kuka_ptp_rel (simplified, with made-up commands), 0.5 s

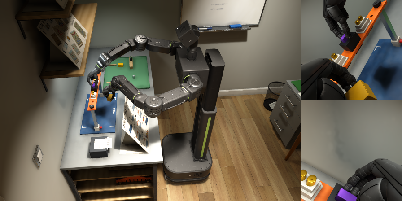R joints 103 12 -108 54 90 -50 56, 717 -26 282, 2 28 -96, 100 -7 0, 15, tips 13 25 105, 20 53 106, 5 53 104, -9 36 47, -18 35 43. L joints 97 37 -92 93 76 -60 34, 602 91 263, 0 -1 -100, -89 46 0, 25, tips 13 -19 105, 20 -56 105, 5 -56 106, -9 -36 47, -18 -35 42. Torso joints 760. Base. Camera 406 1322 1386, -5 -72 -69, -100 8 -2

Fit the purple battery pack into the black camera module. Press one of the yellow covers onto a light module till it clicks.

R: PTP_REL {A1 3.95, A2 6.25, A3 1.67, A4 6.63, A5 0.46, A6 -3.22, A7 -0.53}
R: GRIP(24.3)
R: SET_thumb({thumb_x -0.1, thumb_y -3.8, thumb_z -0.1})
R: SET_index({index_x -0.2, index_y 2.7, index_z 0.0})
R: SET_middle({middle_x 0.0, middle_y 4.2, middle_z 1.0})
R: SET_ring({ring_x 0.5, ring_y -2.2, ring_z 4.5})
R: SET_little({little_x -0.3, little_y -1.0, little_z 5.6})
L: PTP_REL {A1 2.37, A2 -9.20, A3 0.53, A4 -13.32, A5 -0.38, A6 -4.33, A7 4.03}
L: GRIP(9.7)
